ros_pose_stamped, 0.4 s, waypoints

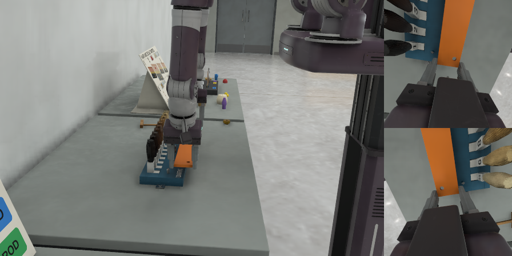R 420 -185 70, -1 23 -97, 100 1 -1, 52. L 416 194 69, -1 -23 -97, -100 0 1, 51. Base. Camera 327 1191 474, 7 -95 -29, -100 -8 3
right_pose: {position: {x: 0.4201, y: -0.1854, z: 0.0696}, orientation: {x: -0.701, y: -0.704, z: -0.076, w: 0.086}}
right_gripper: {position: 0.0517}
left_pose: {position: {x: 0.4165, y: 0.1938, z: 0.0690}, orientation: {x: 0.704, y: -0.700, z: 0.079, w: 0.087}}
left_gripper: {position: 0.0514}
base: {forward: 0.0000, left: 0.0000, turn_left: 0.000}

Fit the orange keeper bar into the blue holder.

right_pose: {position: {x: 0.4629, y: -0.1854, z: 0.0657}, orientation: {x: -0.701, y: -0.704, z: -0.076, w: 0.086}}
right_gripper: {position: 0.0407}
left_pose: {position: {x: 0.4603, y: 0.1925, z: 0.0653}, orientation: {x: 0.701, y: -0.704, z: 0.077, w: 0.089}}
left_gripper: {position: 0.0413}
base: {forward: 0.0001, left: 0.0000, turn_left: 0.000}
